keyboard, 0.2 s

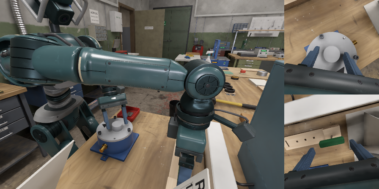R 101 277 222, 0 100 -1, -35 -1 -94, 96. L -104 337 459, 20 89 -41, -88 -2 -47, 66. Base. Camera 443, 0 40 91, 100 0 0

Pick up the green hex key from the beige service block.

L> d4 r23 w9 q1
